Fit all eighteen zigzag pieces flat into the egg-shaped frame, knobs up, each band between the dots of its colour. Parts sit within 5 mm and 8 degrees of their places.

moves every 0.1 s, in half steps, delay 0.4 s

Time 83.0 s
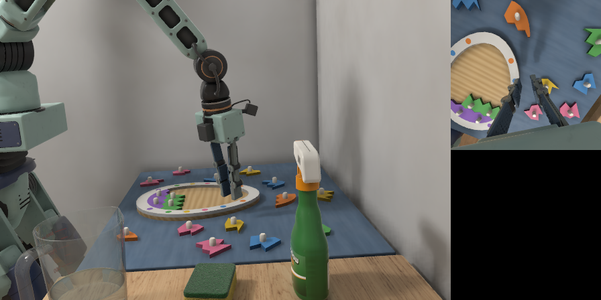C512 R502577493511599510561501420025e433446478

R596502424501524494500
R582510438499520494500
R562518453499514494500
R536512475499508496500
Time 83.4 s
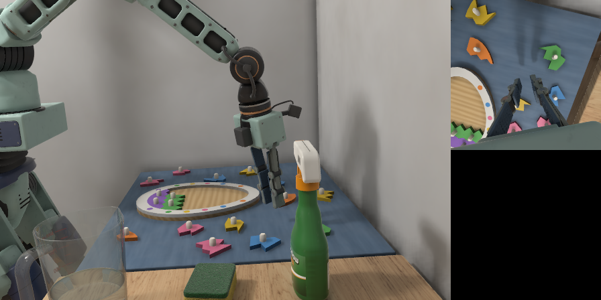C512 R524577475516598510545502411025e439461474

R513504492
hold
hold
R500512500
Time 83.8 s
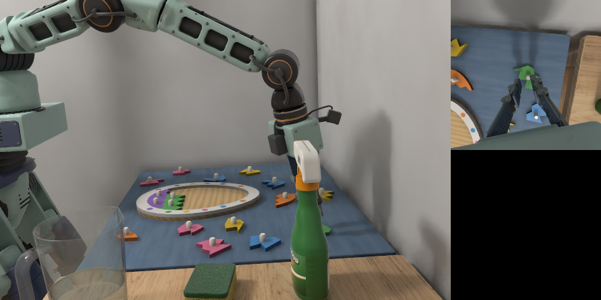C512 R538580465519598509535502406025e445477476

R500522500
R502526502
R502522502
R500516500
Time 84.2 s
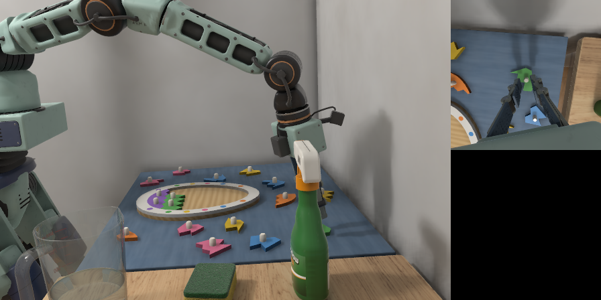C512 R538580465520598508535501406025e445477476

R500506500500500500475
R500502500
hold
hold
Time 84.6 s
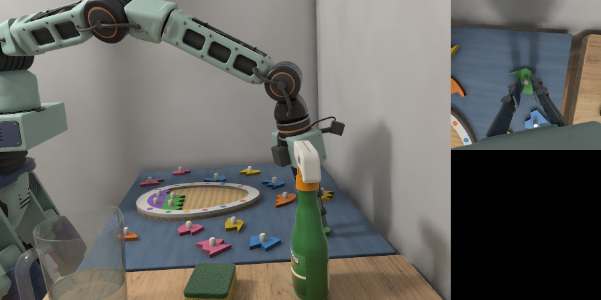C512 R538585465520598508535501406025e446481476

hold
hold
R500496500
R500472500
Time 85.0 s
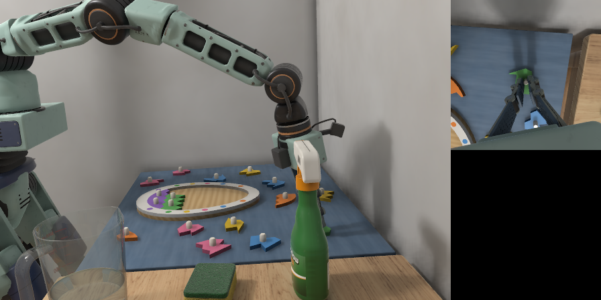C512 R538585465520598508535501406012e446481477

R497446504500504498500
R481444519500518498500
R460460540500534500500
R438480563500552502500
R423492581500568502500
